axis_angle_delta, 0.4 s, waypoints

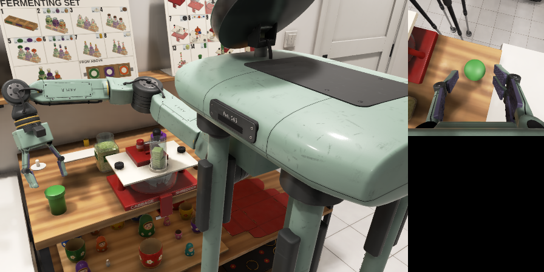R 504 431 113, -44 -12 -89, -26 97 0, 72. Base. Camera -376 470 632, 76 -48 -44, -52 -85 3

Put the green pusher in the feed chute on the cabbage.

position: -1.7 -0.8 -3.8; rotation: 0.75 -0.62 0.23 0.2
base: 0.0 0.0 0.0
